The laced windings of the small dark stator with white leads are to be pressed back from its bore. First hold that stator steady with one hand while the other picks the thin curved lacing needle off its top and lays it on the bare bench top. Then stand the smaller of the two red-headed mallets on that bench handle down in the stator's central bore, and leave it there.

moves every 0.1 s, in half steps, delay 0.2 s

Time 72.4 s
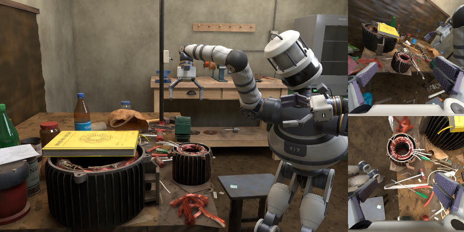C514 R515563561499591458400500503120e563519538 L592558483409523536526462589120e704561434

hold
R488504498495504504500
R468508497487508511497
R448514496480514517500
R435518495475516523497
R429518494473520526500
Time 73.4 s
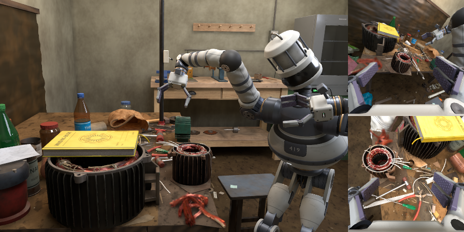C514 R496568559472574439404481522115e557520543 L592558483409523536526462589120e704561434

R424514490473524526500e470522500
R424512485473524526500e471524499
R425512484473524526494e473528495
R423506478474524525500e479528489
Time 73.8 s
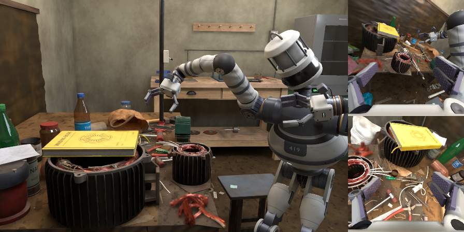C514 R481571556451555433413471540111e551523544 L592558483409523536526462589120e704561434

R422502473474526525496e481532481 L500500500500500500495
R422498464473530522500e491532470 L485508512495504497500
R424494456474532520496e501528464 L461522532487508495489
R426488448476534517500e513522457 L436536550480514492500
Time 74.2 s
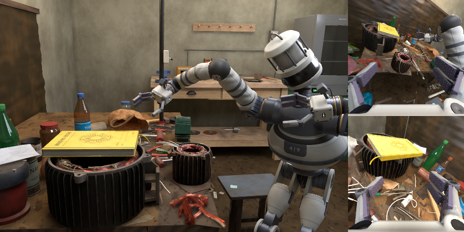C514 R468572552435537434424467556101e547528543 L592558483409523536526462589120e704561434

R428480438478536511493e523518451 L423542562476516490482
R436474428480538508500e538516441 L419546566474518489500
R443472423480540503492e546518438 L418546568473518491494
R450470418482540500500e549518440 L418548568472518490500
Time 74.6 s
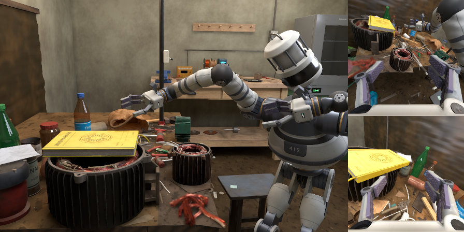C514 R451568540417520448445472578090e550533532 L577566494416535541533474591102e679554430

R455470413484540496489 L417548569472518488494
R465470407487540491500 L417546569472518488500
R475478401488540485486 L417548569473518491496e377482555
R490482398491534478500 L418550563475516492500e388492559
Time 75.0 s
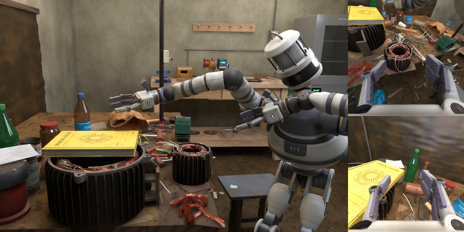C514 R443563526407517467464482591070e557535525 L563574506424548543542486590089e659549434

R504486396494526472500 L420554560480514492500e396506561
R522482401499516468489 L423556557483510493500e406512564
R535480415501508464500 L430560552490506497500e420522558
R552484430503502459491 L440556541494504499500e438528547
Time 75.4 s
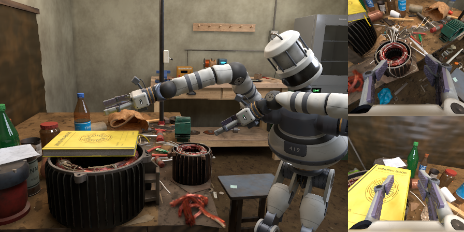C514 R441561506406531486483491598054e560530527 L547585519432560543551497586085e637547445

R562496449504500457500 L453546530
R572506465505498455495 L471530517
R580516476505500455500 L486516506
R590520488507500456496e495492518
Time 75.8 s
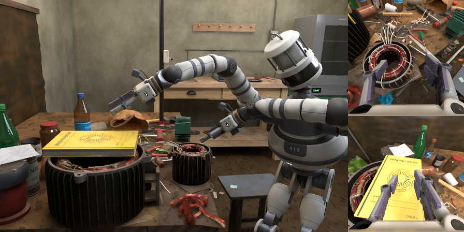C514 R453559493419558490484493598033e553524541 L536595527434562542554500584085e622552456

R597528496507502456500e494490524 L500500500
R599530509505504455500e490488533
R604534518505504455500e485488542
R605538523505504455497e467500559
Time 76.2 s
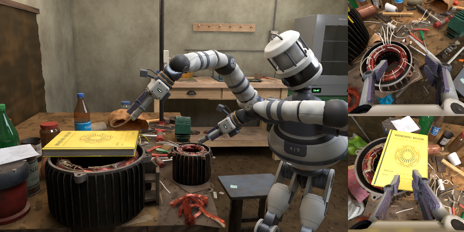C514 R472564492439579494483495598029e552522546 L535596527434562542553500585085e622553456

R610538528503506454500e453512568
R611536533503506454500e451520569 L498500499
R611536537503506454500e456522563
R613538538503506454500e463524558
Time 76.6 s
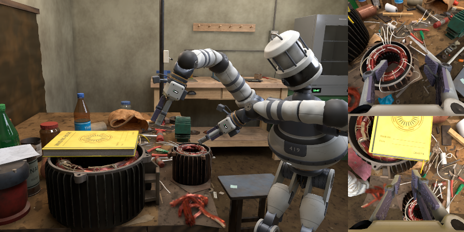C514 R490569496460592497485497599026e548521555 L535596527434562542553500585085e622553456

R611544537503506454500e466526552
R603556527503506459500e462538539
R584570507501504467500e456552520
R556578491503504477500e457558500
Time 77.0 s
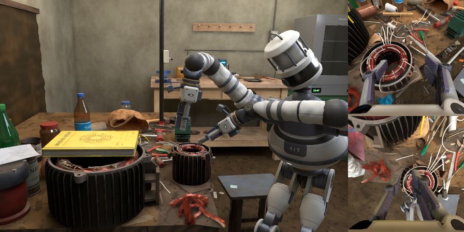C514 R514578504489599499489500599026e539527569 L535596527434562542553500585085e622552456

R530572482e468548488
R511550483501500494500
R506526489
hold
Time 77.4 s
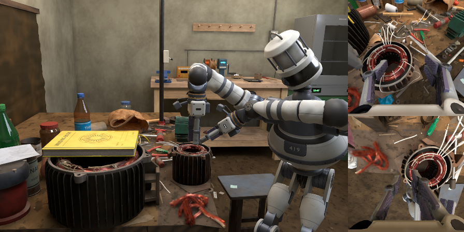C514 R521589502499600500491500600026e533534569 L535596527434562542553500585085e622552456

hold
hold
L488518510
L476534517
L467546524
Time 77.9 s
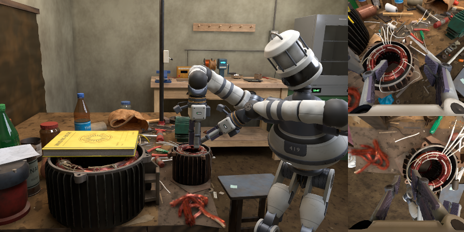C514 R522591501500600500490500600026e532536568 L535596527434562542553500585085e622552456

L468546522e471532526
L474542520e476532524
R499502502 L478532516499500502460e481528519
R499518502e491514504 L486518511499500502460e489514512
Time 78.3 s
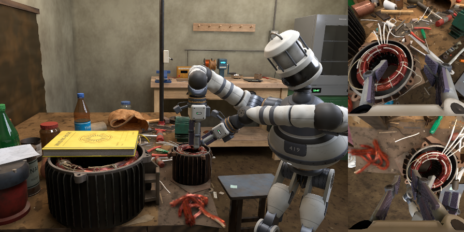C514 R522591501500600500490500600026e532536568 L529605531434562542553500584085e616559462

R500540504e483528507 L495508504502500501460
R500546504501502498500e483530507
R501536503 L500498500500500500500
R500528500 L500500500500500500460
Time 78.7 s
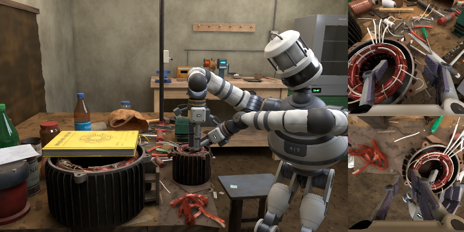C514 R521595501500600500490500600026e531539568 L527608533433562542554500584085e614561464

R500522500 L500500500500500500476
hold
hold
R500508500
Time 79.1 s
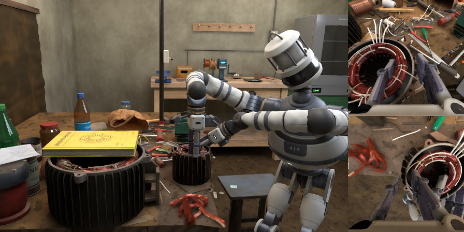C514 R521601501500600500491500600026e529541568 L527608533433562542553499585049e614561464

hold
hold
R500508500498500499474
hold
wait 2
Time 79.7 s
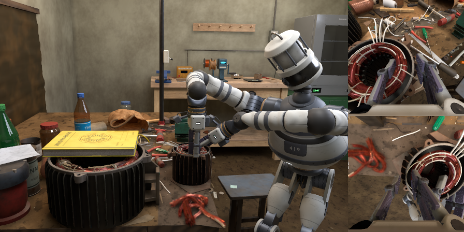C514 R521601501500600500491500600026e529541568 L527608533433562542552498585048e614561464

hold
R500504500
R500498500
R500486500
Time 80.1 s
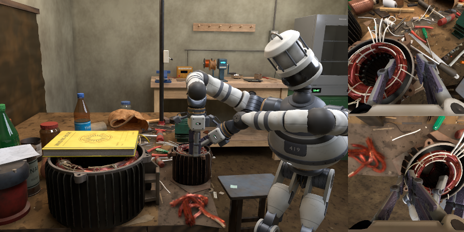C514 R522601502500600500491500600008e529542569 L527608533433562542552498585048e614561464

R500472500
R500462500
R500470500
R500484500
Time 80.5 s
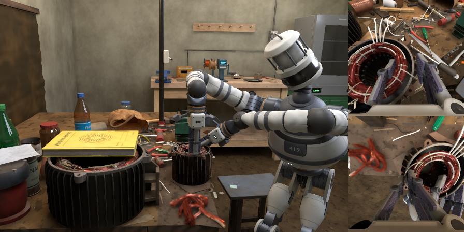C514 R522598502500600500491500600008e529541569 L527608533434562542552498585048e614561464

hold
hold
hold
R490500488500512500500
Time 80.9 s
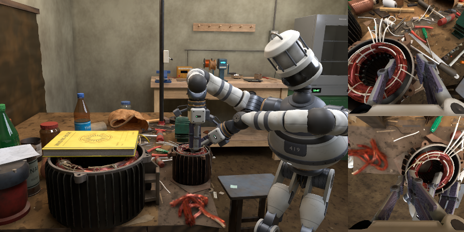C514 R522594502500600500491500600008e530539569 L527608533434562542552498585048e614561464

R482500477497524501500
R475500469496532503500
R472500467495538502500
R471498465495540502500
R469498464495542502500
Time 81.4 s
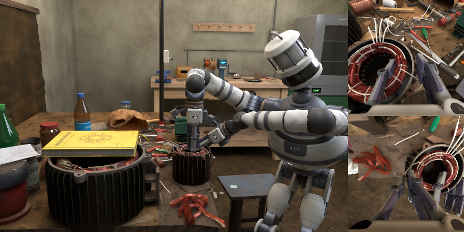C514 R518594497500600498507502600008e531539564 L527608533434562542552498585048e614561464

R470502462496540503500
R470508462496540503500
R472528463495538502500
R472552467495536502500
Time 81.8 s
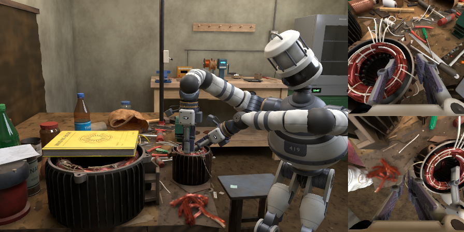C514 R512594490499600496534504594008e532540556 L527608533434562542552498585048e614561464

R480582478496524503500
R490606488
R498612495
R499606497
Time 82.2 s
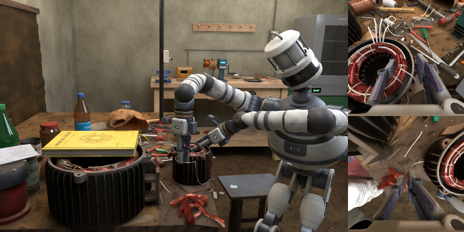C514 R507606484497600495553506585008e531546551 L527608533434562542552499585048e614561464

R498588499
R500570500
R500554500
R500542500500500500512
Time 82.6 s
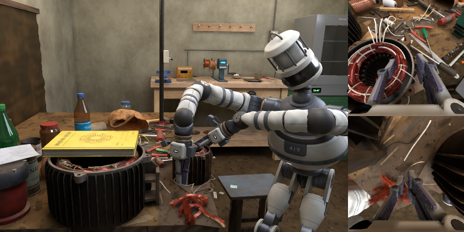C514 R507625484496600494553507584008e529553550 L527608533434562542552499585048e614561464

R500524500
hold
hold
R500502500
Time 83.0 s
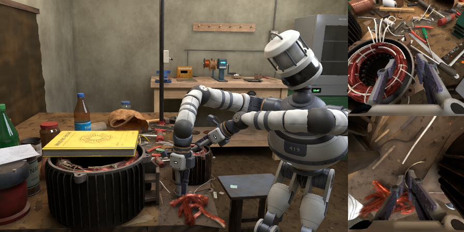C514 R507632484496600494553507584008e528556549 L527608533434562542553499585048e614561464

hold
hold
hold
hold
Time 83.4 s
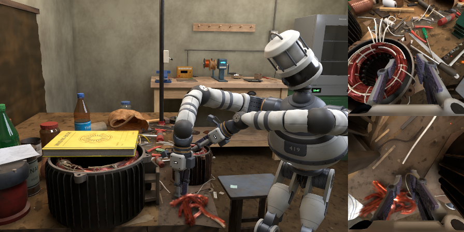C514 R507632484496600494553507584020e528556549 L527608533434562542553499585048e614561464

hold
hold
hold
hold
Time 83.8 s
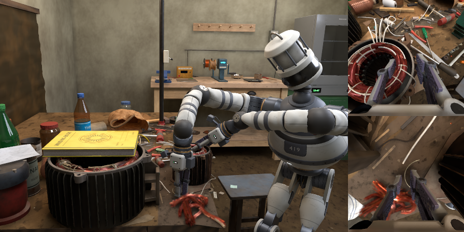C514 R507632484496600494553507584020e528556549 L527608533434562542553499585048e614561464

hold
hold
hold
hold
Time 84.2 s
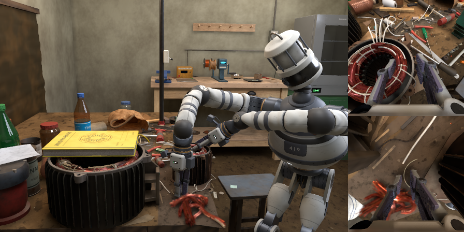C514 R507632484496600494553507584020e528556549 L527608533434562542553499585048e614561464

hold
hold
hold
hold
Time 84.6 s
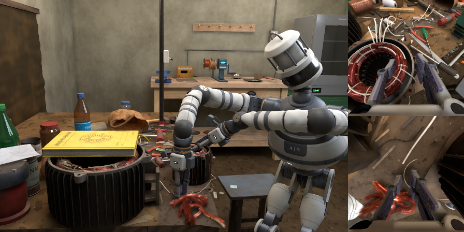C514 R507632484496600494553507584020e528556549 L527608533434562542553499585048e614561464

hold
hold
R499502497
R497502496
R497502494
R497502494
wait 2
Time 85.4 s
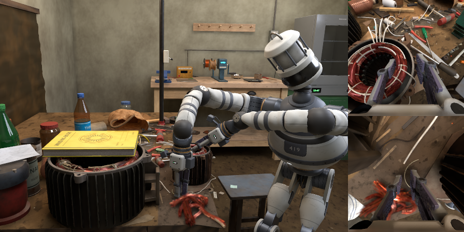C514 R507632483496600494553507584020e529556548 L527608533434562542553499585048e614561464

hold
hold
hold
hold
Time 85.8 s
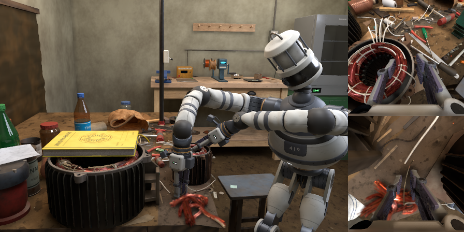C514 R506632483496600494553507584020e529556548 L527608533434562542553499585048e614561464

hold
hold
hold
hold
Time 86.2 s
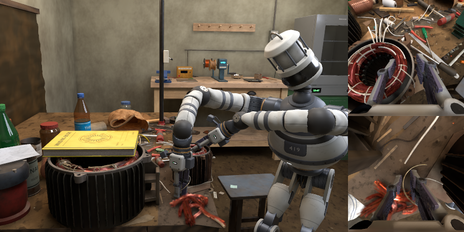C514 R506632483496600494553507584020e529556548 L527608533434562542553499585048e614561464

hold
hold
hold
hold
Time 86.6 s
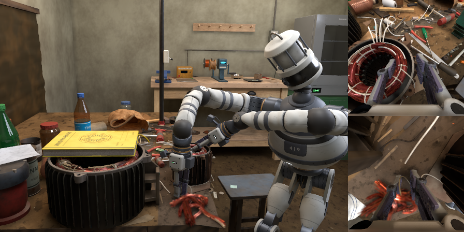C514 R506632483496600494553507584020e529556548 L527608533434562542553499585048e614561464

R501506498500500500480
hold
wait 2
R498504499
hold
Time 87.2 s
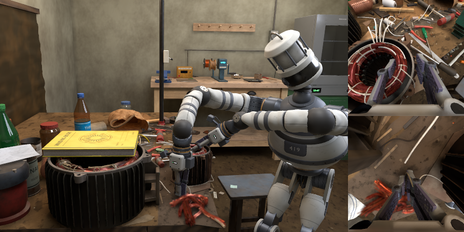C514 R507632482497600494553507584002e529557548 L527608533434562542553499585048e614561464

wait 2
R497502501495494504500
R498500504490488506500
R496498507488486505500
R499498506490486506512
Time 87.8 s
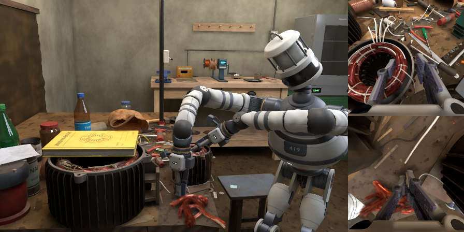C514 R507632482496600493552508585001e529556548 L527608533434562542553499585048e614561464

R498498504494490503500
hold
hold
hold
